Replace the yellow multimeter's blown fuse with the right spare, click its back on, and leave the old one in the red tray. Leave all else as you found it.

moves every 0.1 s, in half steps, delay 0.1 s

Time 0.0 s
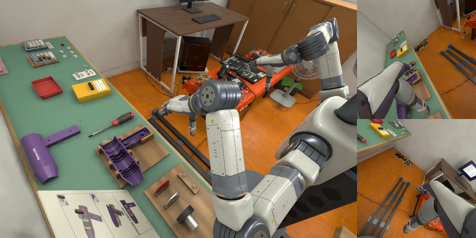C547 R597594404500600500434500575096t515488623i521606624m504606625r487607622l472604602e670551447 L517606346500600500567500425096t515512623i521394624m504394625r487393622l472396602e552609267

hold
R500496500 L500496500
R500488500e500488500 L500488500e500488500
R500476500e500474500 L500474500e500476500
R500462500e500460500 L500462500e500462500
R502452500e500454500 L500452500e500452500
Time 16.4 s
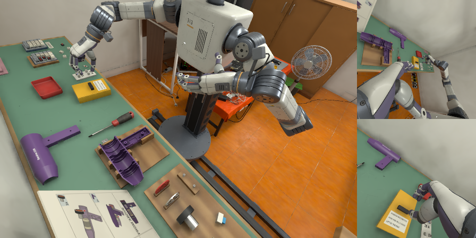C547 R414616418498600499420497441033t515523625i524571626m506571625r490540566l479539560e422584515 L526568375460505591582457538096t515524616i521382617m504382618r487381614l471385594e629607361

R500512500 L460492516543496516500
R500514500 L460494514541496516500
R498512500 L459496512540498514500
R498512500 L458498506540498514500
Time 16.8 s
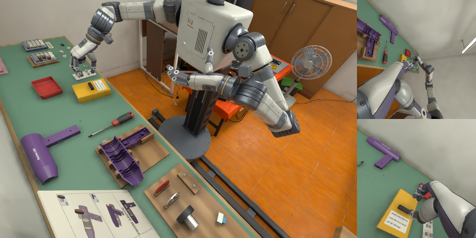C547 R414618418497600498419497441033t515523625i524571626m506571625r490540566l479539560e422585515 L517565379459472587586457526096t515524616i521382617m504382618r487381614l471385594e624616364

R500512500 L458500502540498514500
R502512500 L457502498540496514500
R500512500 L457504496540496514500
R500510500 L457508494540496514500
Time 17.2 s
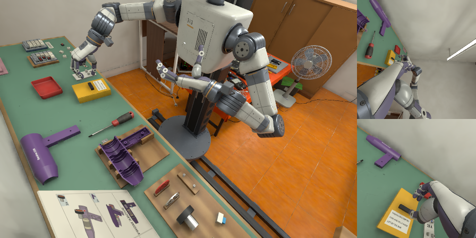C547 R414621418497600498419497441033t515523625i524571626m506571625r490540566l479539560e423586516 L509564379463446575590460516096t515524616i521382617m504382618r487381614l471385594e616626369

R500512500 L456512490540498514500
R500510500 L456516486542498514500
R500510500 L455518484542498514500
R500508500 L457522482540496514500
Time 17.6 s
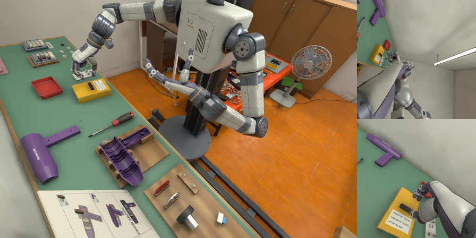C547 R414623418497600498419497441033t515523625i524571626m506571625r490540566l479539560e423587516 L501565376468424557594466507096t515524616i521382617m504382618r487381614l471385594e606637378

R500508500 L457526480540496514500
R500508500 L456532478540496514500
R500508500 L456536476542498514500
R500506500 L458542474540498514500
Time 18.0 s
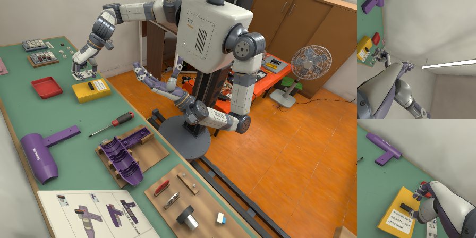C547 R414624418497600498419497441033t515523625i524571626m506571625r490540566l479539560e423587516 L493569371476409533597475501096t515524616i521382617m504382618r487381614l471385594e593646392

R500506500 L458544472540498514500
L462544473536498513500
L468538476532498512500
L482526484519498507500
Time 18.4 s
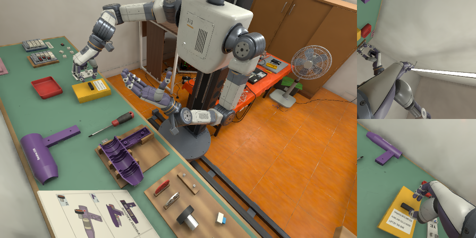C547 R414625418497600498419497441033t515523625i524571626m506571625r490540566l479539560e423588516 L485577365485401507599485497096t515524616i521382617m504382618r487381614l471385594e580650407

L493512493
L500502498502500500500
hold
hold
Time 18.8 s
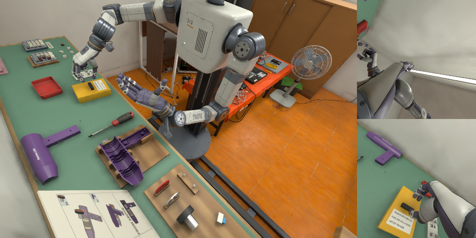C547 R414625418497600498419497441033t515523625i524571626m506571625r490540566l479539560e423588516 L483580363489401499599489497096t515524616i521382617m504382618r487381614l471385594e575651413

R498520502
R498538502502498500500
R500548502
R500542500
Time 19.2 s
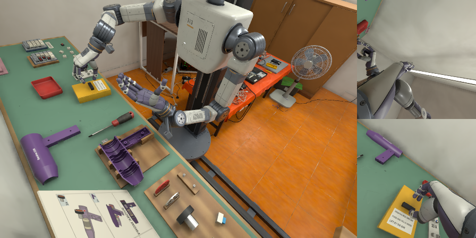C547 R414629418498600498419497441033t515523625i524571626m506571625r490540566l479539560e424589517 L483580363488401498599488496096t515524616i521382617m504382618r487381614l471385594e575651412

R500536500
R500530500
R500516500
R500506500
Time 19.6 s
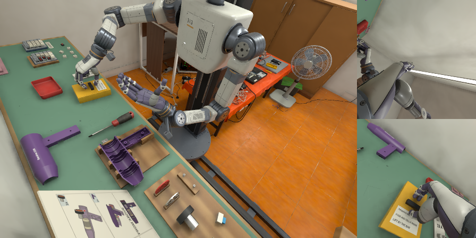C547 R414636418498600499420497441033t515523625i524571626m506571625r490540566l479539560e425592517 L483580363488401498599488496096t515524616i521382617m504382618r487381614l471385594e575651412

Rt500506500i500494500m500495500
hold
Rt500506500i500494500m500495500
Rt500507500i500494500m500495500
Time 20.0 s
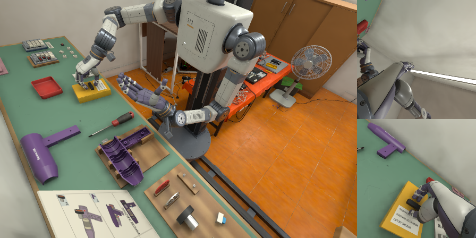C547 R414636418498600499420497441028t515524625i524567626m506567625r490540566l479539560e425592517 L483580363488401499599488496096t515524616i521382617m504382618r487381614l471385594e575651412

Rt500507499i500494500m500495500
Rt500508499i500494500m500495500
Rt500509499i500494500m500495500
Ri500499500m500495500
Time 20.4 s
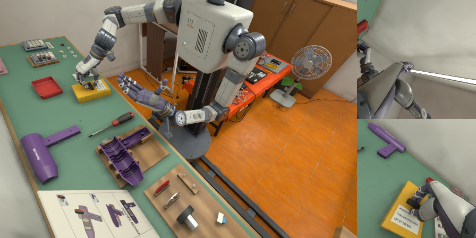C547 R414636418498600499420497441019t515528625i524561626m506561626r490540566l479539560e425592517 L483580363488401498599488496096t515524616i521382617m504382618r487381614l471385594e575651412

Rt500507499m500500499
Rt501506499m500501499
Rt501507499
hold
